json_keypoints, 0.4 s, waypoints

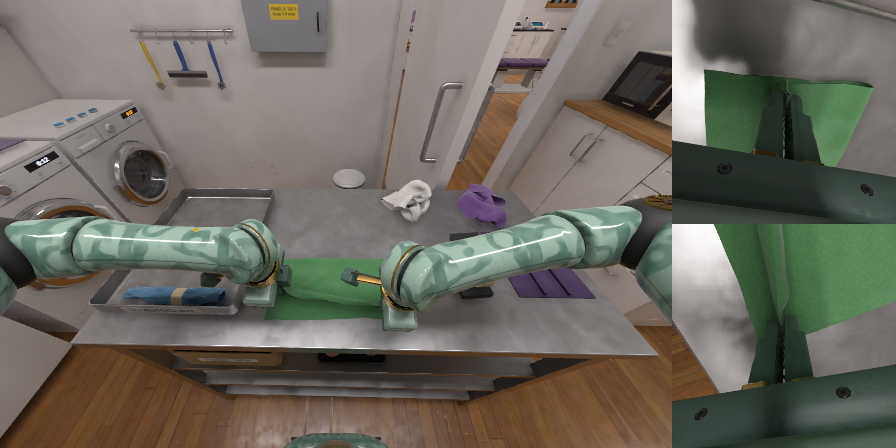R 375 -105 19, 25 0 -97, 97 -4 25, 4. L 414 130 21, 25 0 -97, 97 -4 25, 4. Base. Head 0 45. Camera 163 0 476, 71 0 -71, 0 -100 0
{"right": {"points": [345.3, -105.0, 135.6, 363.7, -104.2, 16.4, 386.6, -105.1, 22.3]}, "left": {"points": [384.3, 130.2, 137.2, 425.8, 129.9, 23.9, 402.5, 130.8, 18.0]}, "base": [0.0, 0.0, 0.000], "head": [0.000, 0.786]}

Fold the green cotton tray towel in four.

{"right": {"points": [341.8, -105.8, 141.4, 342.2, -104.3, 17.7, 400.7, -106.7, 32.6]}, "left": {"points": [377.0, 132.3, 141.7, 436.6, 130.3, 33.3, 378.6, 132.5, 18.0]}, "head": [-0.001, 0.786]}
